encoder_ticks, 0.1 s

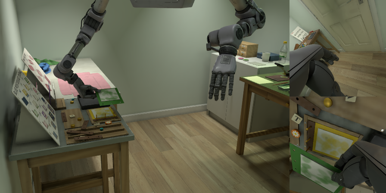R joints -36 40 90 78 -86 51, 39 -345 113, -47 88 -9, -5 -13 -99, 0, tips 15 40 124, 21 55 125, 5 54 125, -12 43 55, -28 41 51. L joints -56 26 143 -1 -51 26, 217 314 266, 0 0 -100, -100 0 0, 96, tips 15 12 123, 26 -105 124, 5 -106 125, -16 -106 122, -40 -102 103. Torso joints 784. Base. Camera 1219 491 595, -85 -40 -33, -43 90 0
1640,2498,3071,2940,1065,2626,0,15,40,124,21,55,125,5,54,125,-12,43,55,-28,41,51,1416,2339,3677,2032,1469,2348,96,15,12,123,26,-105,124,5,-106,125,-16,-106,122,-40,-102,103,784,0,0,2048

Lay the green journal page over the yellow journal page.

1645,2494,3063,2937,1062,2622,0,19,64,114,20,41,119,5,44,119,-12,43,56,-28,41,50,1416,2339,3677,2032,1469,2349,96,15,12,123,26,-105,124,5,-106,125,-16,-106,122,-40,-102,103,784,0,0,2048
